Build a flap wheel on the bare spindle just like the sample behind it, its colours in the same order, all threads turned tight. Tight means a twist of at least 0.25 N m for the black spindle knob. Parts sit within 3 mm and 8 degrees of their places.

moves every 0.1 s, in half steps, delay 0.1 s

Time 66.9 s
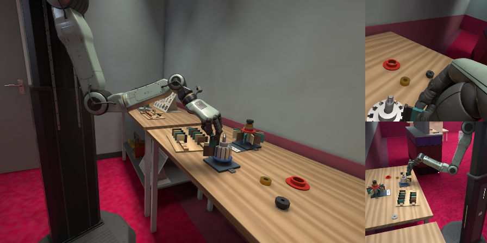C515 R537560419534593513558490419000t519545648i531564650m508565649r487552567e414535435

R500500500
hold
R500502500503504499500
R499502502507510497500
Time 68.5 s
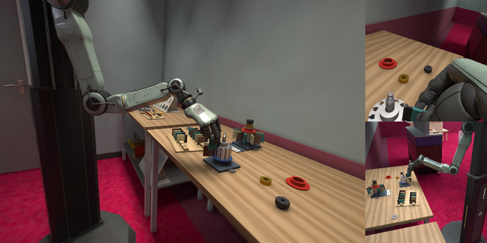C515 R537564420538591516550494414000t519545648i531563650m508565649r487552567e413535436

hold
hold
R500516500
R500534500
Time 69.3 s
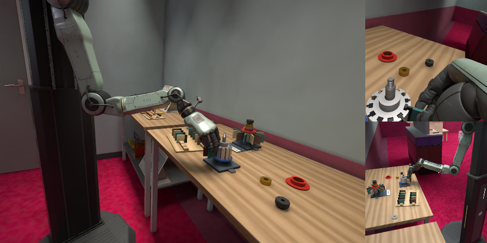C515 R537574420538591515549494413000t519545648i531564650m507565649r487552567e412536436

R493506512500520500500
R490504517500530500500
R492500521500532500500
R494500522500534500500
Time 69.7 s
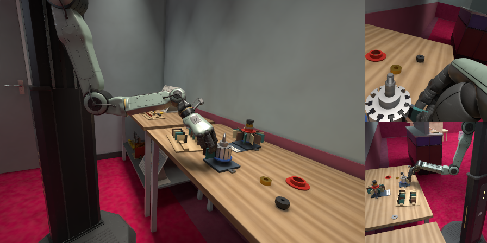C515 R535574423541591507530493405000t519545648i531564650m507565649r487552567e414535438

R494500522500534500500
R496500523500534500500
R497498521501532503500
R499498518501526503500
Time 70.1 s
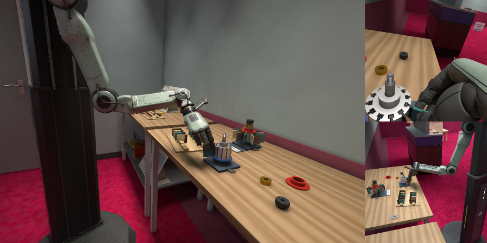C515 R534574427541591496505494400000t519545648i531564650m507565649r487552567e421533443

R499500509500510500500
R499498502500494500500
R499498497500488500500t502513496i498490496
R500500496500486500500
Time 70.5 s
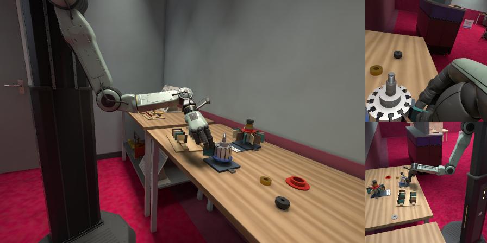C515 R534574428541591496504493400000t519545648i531564650m507565649r487552567e422532443

R499500497
hold
hold
Rt501507498i499495498m500498499
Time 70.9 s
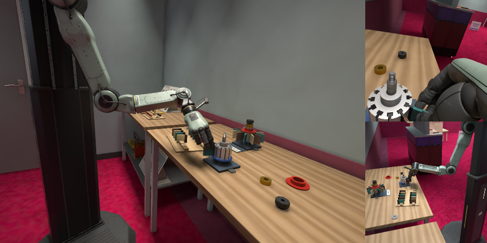C515 R534574428541591497508493401000t519545648i531564650m507565649r487552567e420533442

Rt500499500i500499500m500500501
Ri500501500m500501500
hold
Rt500500499i500501500m500501500
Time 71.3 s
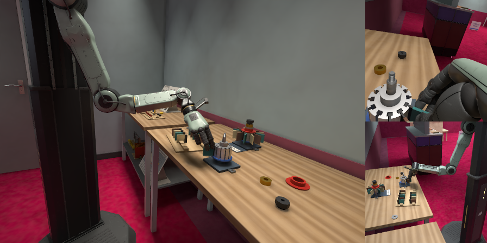C515 R534574428541591497508493401004t519543649i531565650m507566650r487552567e420533442

Rt500499500i500501500m500502500
Rt500495500i500505500m500505500r500500501
Ri499508499m500505500r500498505
Rt500497500i499506499m500504500r500499506
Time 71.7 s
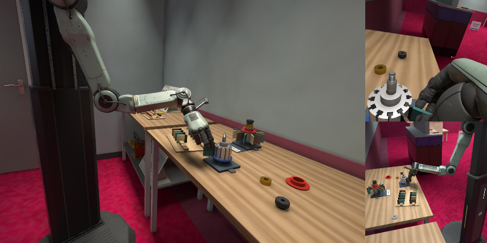C515 R534574428541591497508493401012t519539648i531570650m508570650r487551569e420533442

Rt500501500i500503500r500499506
R500488500t500501500m501501500r500499506
R500468500r500499505
R500454512499498502500r500499504
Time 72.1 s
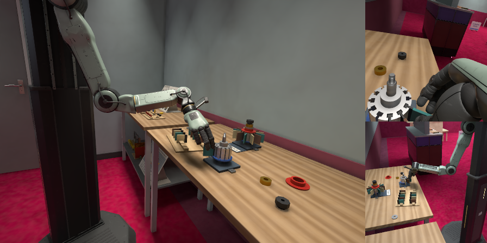C515 R534571428541591497508493401014t519539648i531573650m508572650r487549577e421533442

R498448534499496502500r500499503
R498462562499496502500
R495488586496494502500
R494508599496492502500
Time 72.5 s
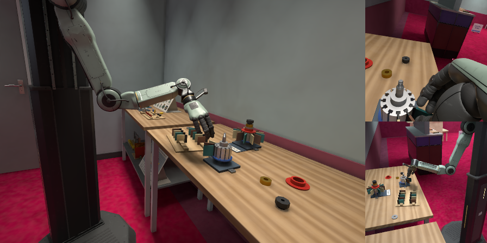C515 R533563441540591497512492401014t519539648i531573650m508572650r487548580e422532447

R493516601498490503500
R494518599496490502500
R494518599496492502500
R494518599498492503500
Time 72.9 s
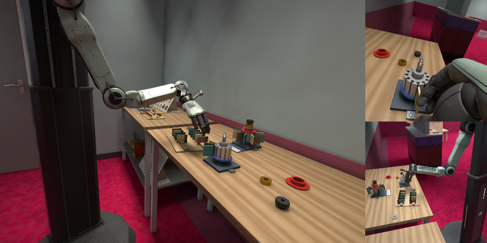C515 R532567463539592496518489402014t519539648i531573650m508572650r487548580e425530455

R496518600498490503500
R493520596498492503500
R493522589498492503500
R495524571499492502500
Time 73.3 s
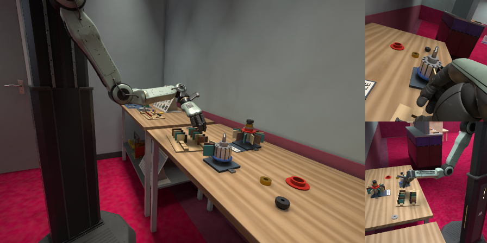C515 R530572485537593496524486404014t519539648i531573650m508572650r487548580e428526465

R497524547
R499516525502498501500
R499506509
hold
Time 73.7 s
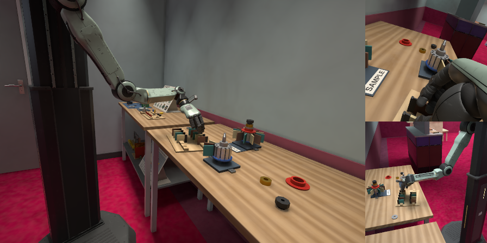C515 R530576492537593497526486405014t519539648i531573650m508572650r487548580e430524468

hold
hold
hold
R501518498
R501536498
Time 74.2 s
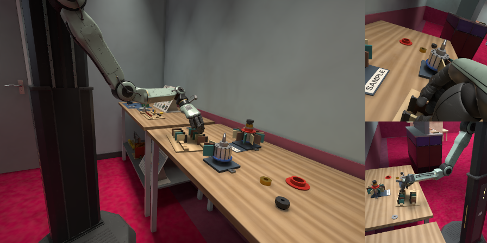C515 R530576492537593497527487405014t519539648i531573650m508572650r487548580e430524468

R501536498
R500526500
R500514500
R500504500
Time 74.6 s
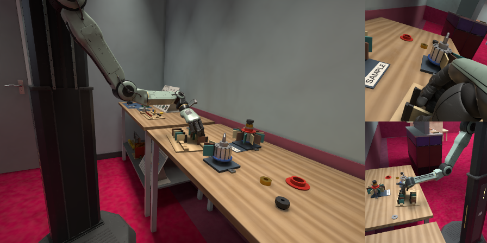C515 R530583491537593497526487405014t519539648i531573650m508572650r487548580e430523469

hold
hold
hold
Rt500501500i500498500m500498500
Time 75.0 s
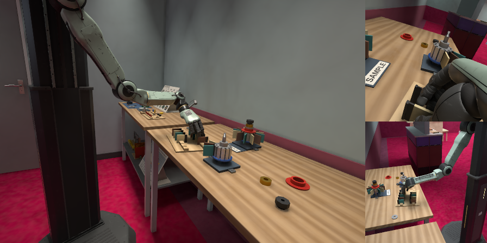C515 R530584491537593497527487405014t519539648i531573650m508572650r487548580e430523469

Rt500504500i500495500m500495500
Ri500495500
Rt500504500i500494500m500495500
Rt500504500i500494500m500495500
Rt500504500i500494500m500495500
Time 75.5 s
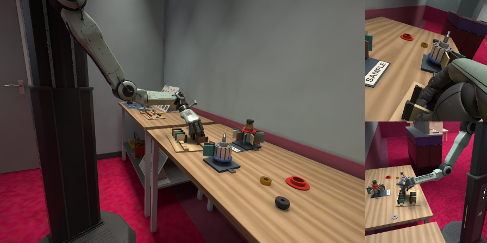C515 R530584491537593497527487405004t519544649i531567650m509566650r487548580e430523469

Rt500503499i499498499m499499499
Rt501509497i498497498m499497498r500500497
Rt502515495i498495497m499495497r500500496
Rt502514495i499494497m500494497
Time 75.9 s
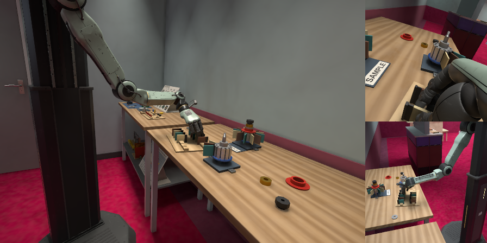C515 R530584491537593497527487405001t519545648i530565650m508565650r487548578e430523469

Rt502514495i499492497m500493496r500500497
R500498500r500500497
R500492500m499493497r500500497
R500476500r500501497
